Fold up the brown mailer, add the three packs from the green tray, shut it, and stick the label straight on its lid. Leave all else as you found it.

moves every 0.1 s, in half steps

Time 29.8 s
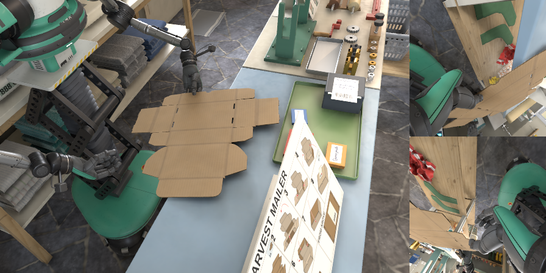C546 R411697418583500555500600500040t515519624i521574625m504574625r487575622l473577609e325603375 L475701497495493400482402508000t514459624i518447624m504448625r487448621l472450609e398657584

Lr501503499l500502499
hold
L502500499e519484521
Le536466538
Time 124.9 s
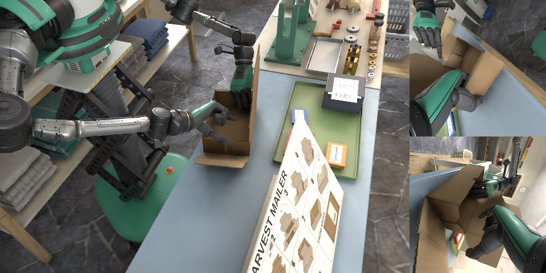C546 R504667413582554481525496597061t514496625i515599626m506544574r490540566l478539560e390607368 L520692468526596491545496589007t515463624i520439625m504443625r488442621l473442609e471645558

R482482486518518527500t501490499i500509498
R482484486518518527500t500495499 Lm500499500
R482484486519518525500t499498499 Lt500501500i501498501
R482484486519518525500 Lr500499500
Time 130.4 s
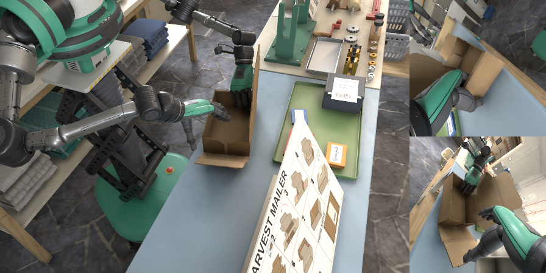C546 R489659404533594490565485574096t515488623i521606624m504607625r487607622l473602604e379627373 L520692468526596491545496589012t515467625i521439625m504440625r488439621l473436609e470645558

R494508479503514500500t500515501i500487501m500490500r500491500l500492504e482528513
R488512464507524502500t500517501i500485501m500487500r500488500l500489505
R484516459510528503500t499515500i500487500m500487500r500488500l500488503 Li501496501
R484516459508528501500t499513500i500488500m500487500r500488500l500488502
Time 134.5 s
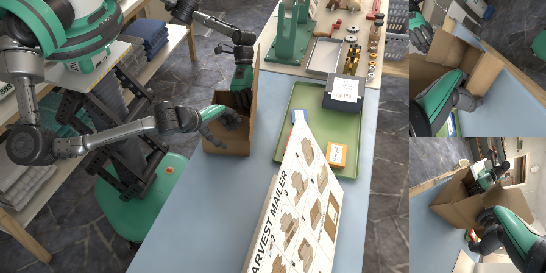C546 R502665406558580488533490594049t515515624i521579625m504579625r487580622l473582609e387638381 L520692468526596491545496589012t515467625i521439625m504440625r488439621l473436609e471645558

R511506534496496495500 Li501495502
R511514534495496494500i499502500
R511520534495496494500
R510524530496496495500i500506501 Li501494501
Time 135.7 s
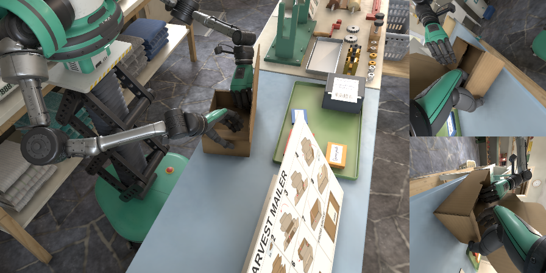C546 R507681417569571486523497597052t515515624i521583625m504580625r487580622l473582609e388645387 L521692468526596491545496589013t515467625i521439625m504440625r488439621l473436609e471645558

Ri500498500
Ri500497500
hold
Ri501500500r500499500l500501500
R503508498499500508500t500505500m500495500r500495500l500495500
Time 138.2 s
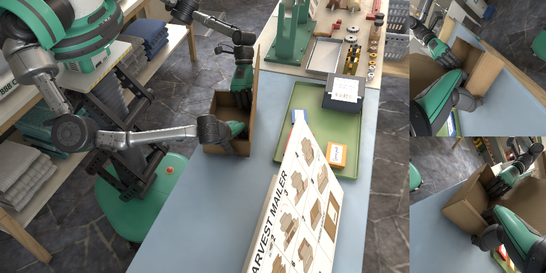C546 R509691414532595494524498597025t515531623i521571625m504570626r487569622l473570609e408641392 L521692468526596491545496589013t515467625i521439625m504440625r488439621l473436609e471645558

R501502494515500496500t502515496i500494499m500490497
R501502494515500496500t503516495i500493498m500489496r500496499l500498500
R501502494512500499500t503516495m500488496r500495498
R501502494507502500500t503517495i500492499
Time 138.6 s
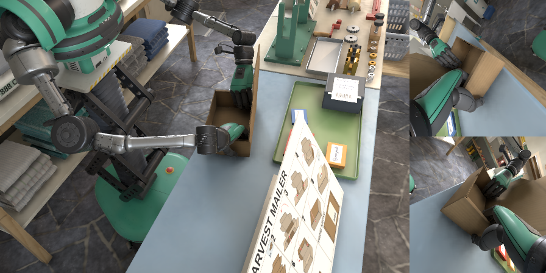C546 R508691413534594505523487596021t515533623i521570624m504569626r487568622l473567609e408642393 L521692468526596491544496589013t515467625i521439625m504440625r488439621l473436609e471645558

R502502496504502499500t503518494i500492498m501487495
Rt503518494i500492499l499499500 Li500496502
Rt504519493i500492498m501487495l499498500
Rt504519493i500492498r501496499
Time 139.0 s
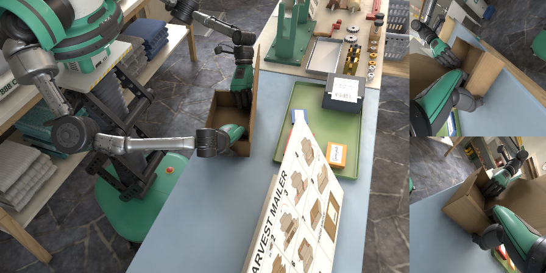C546 R508691412534594506524485596016t515536622i521566624m504566625r487566621l473567609e407642393 L520692468526596491545496589012t515467625i521439625m504440625r488439621l473436609e471645558

Rt504520492i500492498m500488496r501496499l499498500
Rt504521492m500488496l499498500
Rt504522491i499493498r500496499l499497500
Rt504524490i499493498m500488495 Li501494501
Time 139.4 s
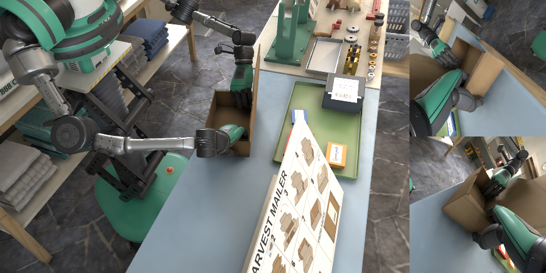C546 R508691412534594506524485596010t515537622i521563624m504563625r488564621l473565609e407642393 L520692468526596491545496589012t515467625i521440626m504440625r488439621l473436609e471645558

Rt504525489i499492498m500488495l500497499
Rt504524489i500493498m501488495r500496499l500496499 Li501493502
Rt504524489i500493498m501488495 Li501492502
Rt504526488i500492498m501488495
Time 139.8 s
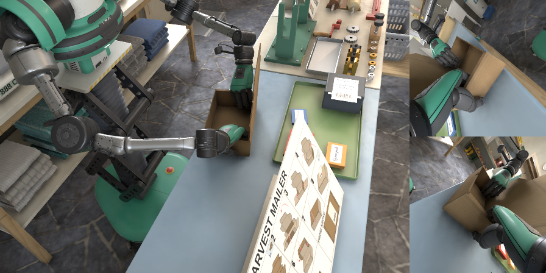C546 R508691412534594506524486596004t515540622i520559623m504560625r488562621l473564609e407642393 L521692468526596491545496589012t515467625i521441625m504440625r488439621l473436609e471645558

Rm500488495 Li501492502
Rr500496499 Li501492502
Ri500493497
Rt505526487 Li501491502
R502500503499500498500t503516493i500496498m501492497r500498499l500498500
R502500503490502497500t500503499i500499500m500499499r501500500l500499500
R504502505485502496500t500499500i500501500m500501500r500501500l500501500
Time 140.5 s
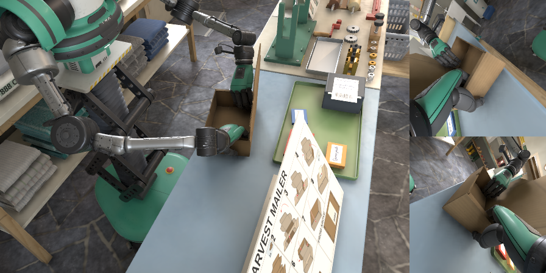C546 R508691412535594503523489597005t515540622i521559623m504560625r487562621l473563609e407642392 L521692468526596491545496589012t515467625i521440625m504440625r488439621l473436609e471645558

R501502504482502496500t500499500i500501500m500501500r500502500l500502500 Li501491502
R502502503482502493500m500501500
R503500500488500481500r500499500l500501500
R503500500493500470500r500497500 Li501491503
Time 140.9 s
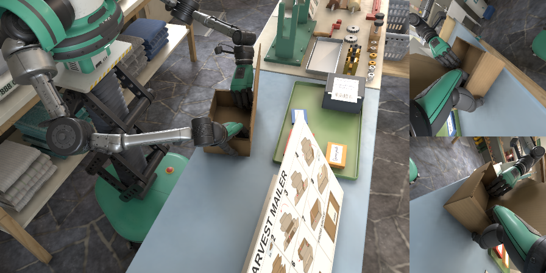C546 R509691412542590491524498597009t516537623i521561623m504561625r487563621l473565609e403643391 L521692468526596491545496589012t515467625i521439625m504440625r488439621l473436609e471645558

R502500499493500468500t499502499
R501500502493500465500
R501502502492500463500t499503499
R500504500494500469500
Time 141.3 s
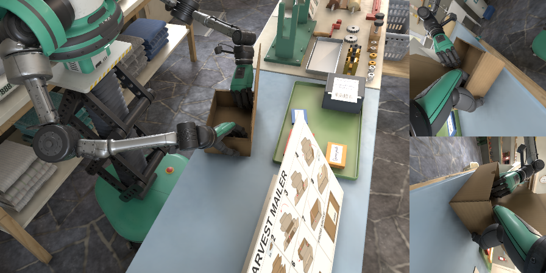C546 R510690412564576486524498597010t516537623i521561623m504561625r487561621l473565609e393647390 L521692468526596491545496589012t515467625i521440626m504440625r488439621l473436609e471645558

R500508500497500482500t499504499i500498500
R500514500i500497500 Li501490502
R500520500t499504499i500497500
R500524500i500497500 Li501490501
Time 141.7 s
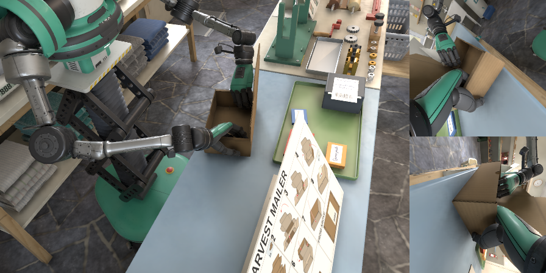C546 R510690412569571485524497597008t516537623i521559624m504561625r487561621l473565609e391648390 L521692468526596491544496589012t515467625i521439626m504440625r488439621l473436609e471645558

R500526500t499505498
R500526500
Ri500498499
R499518498499498498500t501506498 Li501492502
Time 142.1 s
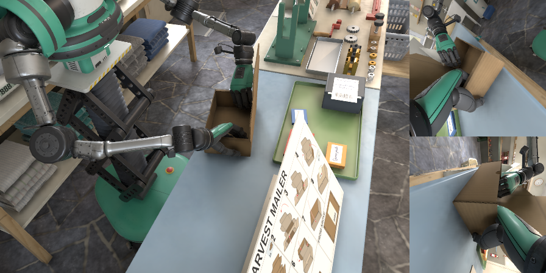C546 R510691412568572485524497597008t514537622i521558624m504561625r487561621l473565609e392648391 L521692468527596491544496590013t515467625i521438625m504440625r488439621l473436609e471645558

R499504498500498503500i499497499 Li501493502
R499492498500498503500
R500492500502498499500t502506498
Rt502506498i500496499
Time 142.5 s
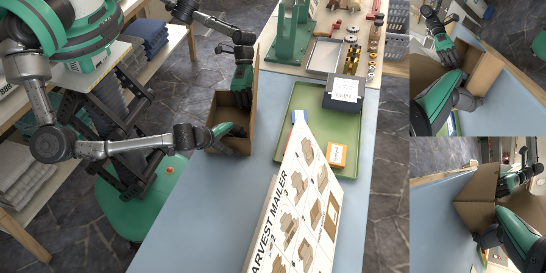C546 R510690412566574486524498597008t514538622i520558624m504561625r487561621l473565609e392647390 L521692468526596491545496589013t515467625i521439625m504440625r488439621l473436609e471645558

Li500493502
Rt502507498i500496499
Rt501496502i501503501m500496500r500497501l499496500 L500506500t500494500i500501501m500504500r500503500l500504500
Rt501494502i501504501m500495500 L500492500i500504500r500504500
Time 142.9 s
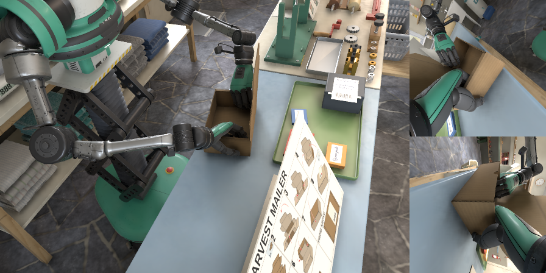C546 R510690412567573486524497597008t515537623i520559624m504561625r487560621l473564609e392647390 L520692468526596491545496589011t515466625i521439626m504440625r488439621l473437609e471645558

Rr500496500l499495500 L500482500t500494500i500499500m500504500r500504500l500505500
Rt500499501i500501501m500499500r500499500l500495500 Lt500500499i500500499m500505500r500504500l500505500
R496498495t500506499i500497499m500500499r500499500 L501494494t500496499i500504499m500501500r500505500l500505500
R490498483500504500500t501511497i500494499m500498499r500499500 L498496481500504500500t501491497i500508498m500502499
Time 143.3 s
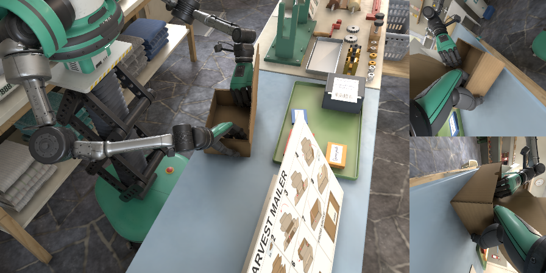C546 R510690412567573486523497597011t515534624i521561625m504558625r487558622l473558609e391647390 L520689467526596492545496589007t515464625i521439626m504444626r488445621l473444609e471645558

R481498469500508500500t501512496i500494498m500497498r500498499 L495496466500508500500t501486496i500509498m500502498
R476500458500510500500r501497499 L493498455500508500500t501485495m500503498
R474500452500510500500t500510497i500496499m500496499l500498500 L493500448499510498500i499508498
R470500447500512500500l500499500 L491500442499512498500i499509497r500501500
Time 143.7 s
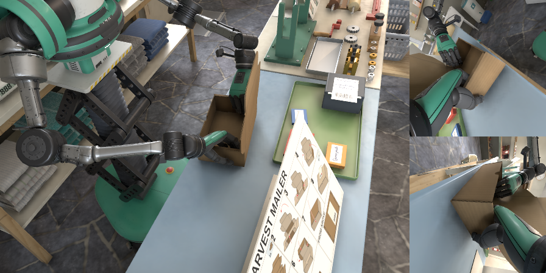C546 R504690402565573481531498595006t516537624i521557624m504558625r488558622l472557609e385645387 L519689457526596489551496586005t515461625i521440626m504443625r488447621l473445609e473644550

R468498444500512500500 L492498436500512500500
R465500441500514500500l500499500 L491498432500514500500r500502499
R464500439500514500500r500498499 L488500428500514500500
R464500439500514500500t501511497i499496499m501495498 L488500428499514498500
